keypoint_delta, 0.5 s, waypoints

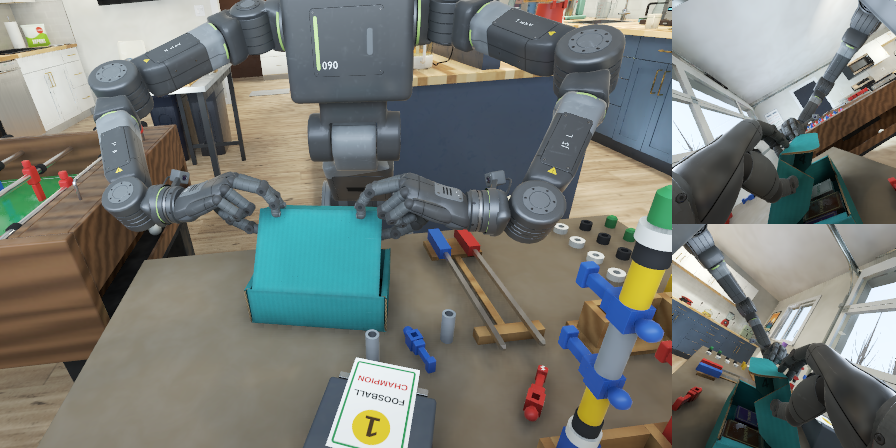R -128 302 577, 80 59 -7, 58 -80 -15, 37, tips 14 22 124, 24 77 126, 6 72 124, -10 41 60, -22 40 54. L 44 302 549, -78 60 19, 60 80 -3, 40, tips 14 -21 124, 23 -79 125, 7 -73 125, -9 -41 61, -21 -40 55. Base. Camera 450, -3 48 87, 100 5 0

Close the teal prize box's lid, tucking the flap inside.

R501500500500500502501500502t501499500i500499500m501501500r500500500l501500501 L499500500497495502503502503t500498500i500500500m499500499r500500500l500500500 B500500500
